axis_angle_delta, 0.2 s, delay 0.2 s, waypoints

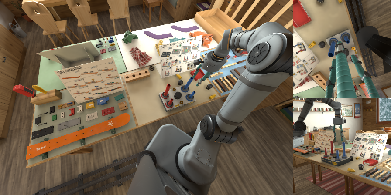R 533 153 256, 1 1 -100, -26 -96 -1, 63. Base. Camera -11 204 828, 35 26 -90, 58 -81 0

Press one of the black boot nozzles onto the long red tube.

position: 6.4 7.9 0.8; rotation: -0.06 0.09 -0.99 4.5
base: 0.0 0.0 0.0
